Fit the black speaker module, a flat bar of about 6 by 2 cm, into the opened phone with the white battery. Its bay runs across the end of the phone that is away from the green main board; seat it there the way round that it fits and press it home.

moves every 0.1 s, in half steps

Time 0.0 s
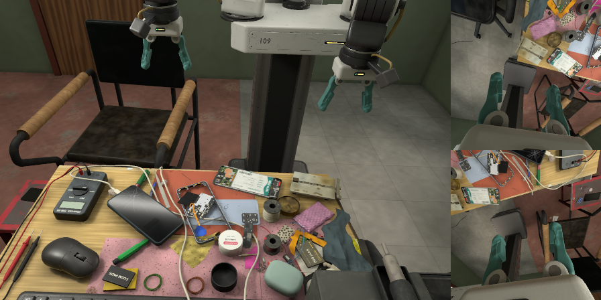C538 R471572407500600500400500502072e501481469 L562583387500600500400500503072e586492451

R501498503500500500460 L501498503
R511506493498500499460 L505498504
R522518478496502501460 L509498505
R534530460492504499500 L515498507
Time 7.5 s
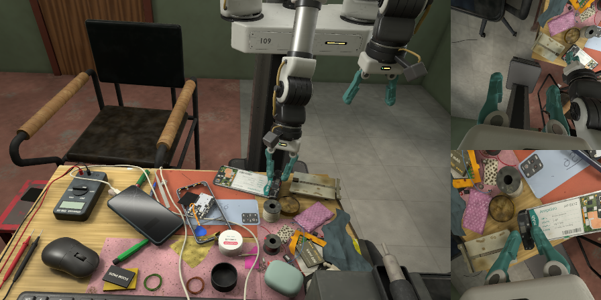C538 R533629385489593464405501531017e543513443 L576583394500600500400500503072e592486457

hold
R500506500
R500514500
R500516500500502500500
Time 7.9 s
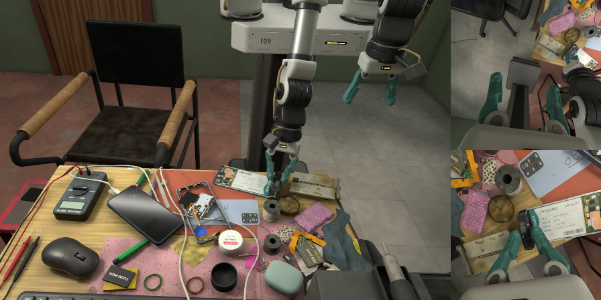C538 R534630384489593464405501531017e543514442 L576583394500600500400500503072e592486457

R499514502
R499510502
R499508502
R499506502
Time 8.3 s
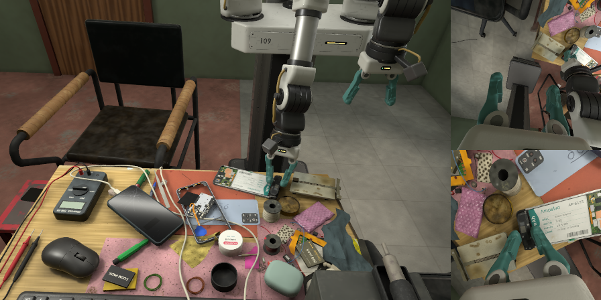C538 R534633384489593465405501532017e544517441 L576583394500600500400500503072e592486457

hold
R500500500
hold
hold
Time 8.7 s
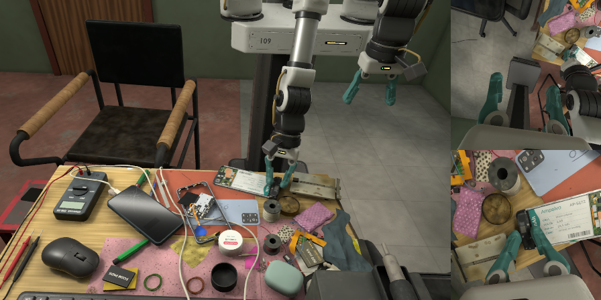C538 R534634384489593465405501532017e544517441 L576583394500600500400500503072e592486457

hold
R499498502500500500505
hold
hold
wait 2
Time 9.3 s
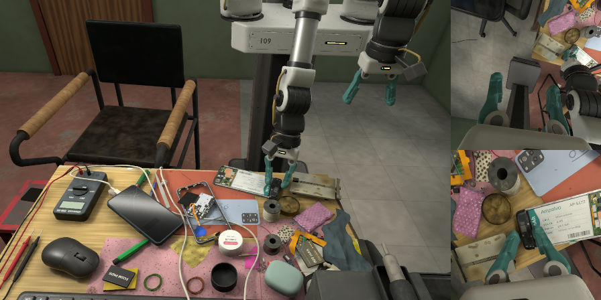C538 R533634384489593465405501532022e544517441 L576583394500600500400500503072e592486457

hold
R500494500
R499484497
R497480495
R495484490
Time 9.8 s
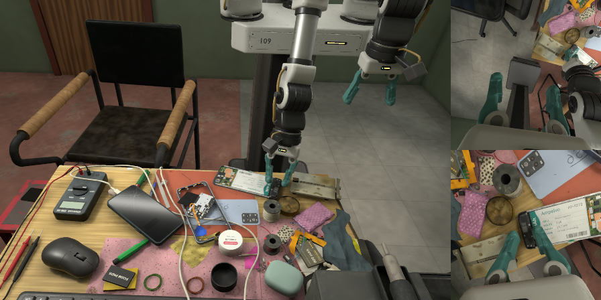C538 R533631383489593465405501532022e543515441 L576583394500600500400500503072e592486457

R495490490
hold
hold
R499498502
hold
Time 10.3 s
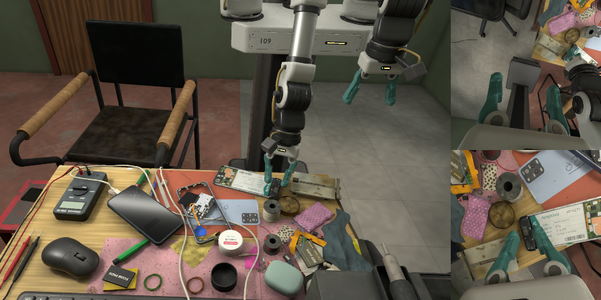C538 R533630382489593465405501532022e542515441 L576583394500600500400500503072e592486457

R499498502500500500478
hold
hold
hold
hold
